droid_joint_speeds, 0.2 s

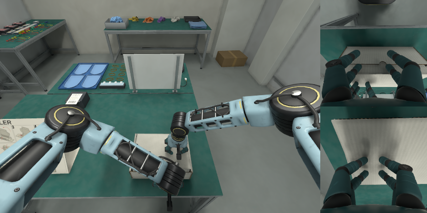R joints 93 18 -126 92 86 -53 -13, 460 -74 132, 8 0 -100, 2 100 0, 23, tips 18 -20 131, 19 19 131, -19 20 131, -19 -20 131. L joints 79 5 -120 108 52 -72 26, 328 -31 117, 28 0 -96, 1 100 0, 58, tips 18 37 131, 19 -37 131, -19 -37 131, -19 38 131. Torso joints 795. Base. Head 0 45. Camera 135 -1 747, 71 0 -71, 0 -100 0

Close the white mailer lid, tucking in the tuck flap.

[-0.14, -0.01, 0.01, -0.07, -0.11, 0.03, 0.02, 0.79, 0.000, 0.000, 0.000, 0.000, -0.001, -0.006, 0.000, 0.000, 0.000, 0.000, 0.000, 0.000, 0.05, -0.02, 0.01, 0.15, 0.02, -0.09, 0.12, 0.48, 0.000, 0.000, 0.000, 0.000, 0.000, 0.000, 0.000, 0.000, 0.000, 0.000, 0.000, 0.000, -0.002, 0.000, 0.000, 0.00, 0.00, 0.00]
